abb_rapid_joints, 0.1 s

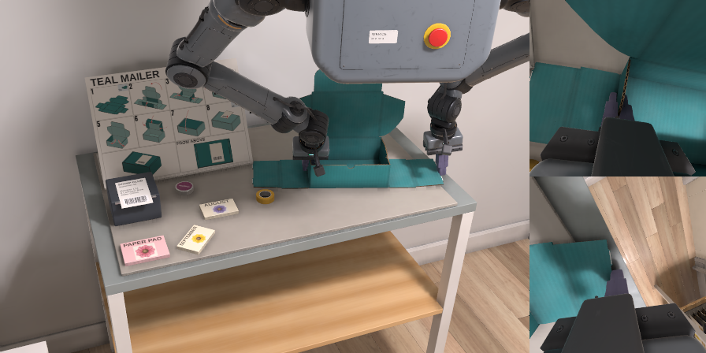R joints 49 43 -99 92 -52 -39 129, 355 -266 23, 8 -13 -99, 3 -99 13, 0. L joints 38 33 -103 95 -1 -61 101, 382 106 29, 51 -1 -86, -2 -100 0, 7. Torso joints 687. Base. Camera -1185 290 1016, 84 -3 -55, -4 -100 0
T_ROB_R: MoveAbsJ [48.6,43.3,-99.4,91.8,-51.7,-38.7,128.8], vmax, fine, tool0;
T_ROB_R: g_MoveTo 0.0;
T_ROB_L: MoveAbsJ [38.4,33.0,-103.0,95.2,-0.7,-60.9,100.6], vmax, fine, tool0;
T_ROB_L: g_MoveTo 6.5;
Set_torso [686.8];
Set_base [0.0,0.0,0.0];

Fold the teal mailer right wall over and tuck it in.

T_ROB_R: MoveAbsJ [47.1,47.4,-99.7,98.2,-43.5,-43.5,128.5], vmax, fine, tool0;
T_ROB_L: MoveAbsJ [38.4,32.3,-104.5,93.7,0.8,-59.9,100.4], vmax, fine, tool0;
T_ROB_L: g_MoveTo 0.0;
Set_torso [685.9];
Set_base [-0.1,0.2,0.0];
